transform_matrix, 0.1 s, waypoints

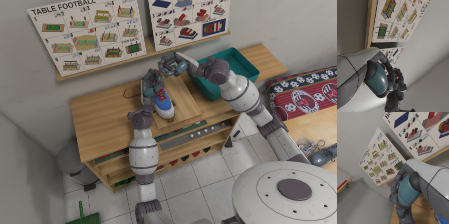R 795 66 1156, 0 99 -17, 100 0 1, 0, tips 24 50 134, 28 65 137, 8 56 79. L 796 62 1127, -14 -64 76, -99 7 -12, 0, tips 24 -49 133, 29 -63 135, 9 -56 78. Base. Camera 176 271 1826, 51 -20 -84, -37 -93 0
right matrix: -0.008 1.000 -0.001 0.795 0.169 0.002 0.986 0.066 0.986 0.007 -0.169 1.156; gripper: 0.000; thumb: 0.024 0.050 0.134; index: 0.028 0.065 0.137; middle: 0.008 0.056 0.079
left matrix: -0.019 -0.990 -0.138 0.796 0.765 0.075 -0.640 0.062 0.644 -0.117 0.756 1.127; gripper: 0.000; thumb: 0.024 -0.049 0.133; index: 0.029 -0.063 0.135; middle: 0.009 -0.056 0.078
base: 0.000 0.000 0.000

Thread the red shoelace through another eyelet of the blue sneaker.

right matrix: -0.008 1.000 -0.001 0.795 0.169 0.002 0.986 0.066 0.986 0.007 -0.169 1.159; thumb: 0.025 0.060 0.129; index: 0.030 0.054 0.130
left matrix: -0.019 -0.990 -0.138 0.796 0.763 0.075 -0.642 0.062 0.646 -0.118 0.754 1.128; thumb: 0.025 -0.058 0.128; index: 0.030 -0.054 0.129; middle: 0.009 -0.056 0.079
